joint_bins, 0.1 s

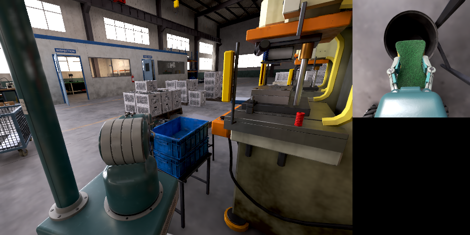R joints -23 95 79 149 26 14, 488 250 414, 34 39 -85, 67 -74 -7, 43. Base. Camera -278 -226 1174, 92 28 -29, 28 -96 -4

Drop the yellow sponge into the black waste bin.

125 141 108 126 125 131 149 128 128 128
